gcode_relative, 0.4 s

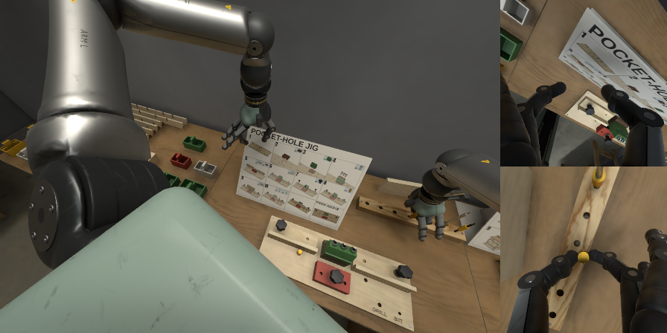R 711 -205 86, 26 -27 -93, -73 -68 -1, 11, tips 0 -16 145, 23 81 144, 0 13 147, -23 81 144. L 464 345 275, 1 0 -100, 80 -60 1, 44, tips 0 32 145, 23 -100 132, 0 -30 146, -23 -103 129. Base. Head 42 53. Camera 113 53 730, 45 40 -80, 67 -75 0

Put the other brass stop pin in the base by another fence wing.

T1 G91 G1 X-82.7 Y8.7 Z19.6 A1.0 B0.6 C13.3 S0.0
T2 G91 G1 X-0.2 Y-0.4 Z0.2 A0.0 B0.0 C0.0 S45.3
